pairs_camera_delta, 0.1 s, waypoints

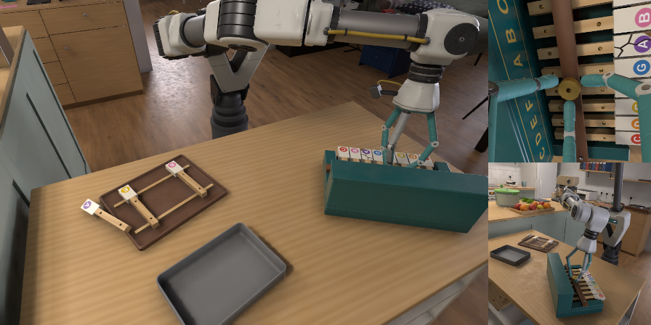R 348 11 697, -3 87 50, 74 -31 60, 33, tips 0 -23 199, 20 12 199, -20 11 200. Base. Camera 536, 0 -76 -65

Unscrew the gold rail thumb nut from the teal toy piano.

position x=+0 y=-1 z=+0 rotation rx=-0.8 ry=+25.3 rz=+14.5 grip=-10 thumb thumb_x=+0 thumb_y=+4 thumb_z=+0 index index_x=-4 index_y=-3 index_z=+0 middle middle_x=+5 middle_y=-2 middle_z=+0 | base forward=+0 left=+0 turn_left=+0.0
